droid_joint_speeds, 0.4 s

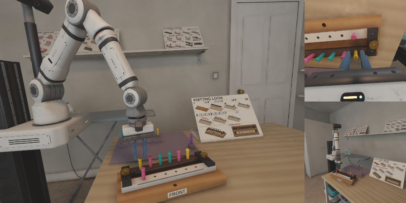R joints 25 42 113 0 25 53, 504 -203 127, 0 0 -100, -98 -22 0, 25. Torso joints 604. Base. Camera 550 -695 406, 2 99 -15, 100 -3 -6

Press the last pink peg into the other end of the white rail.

[-0.50, -0.14, 0.44, -0.02, -0.30, 0.52, 0.77, 0.000, 0.000, 0.000, 0.000]
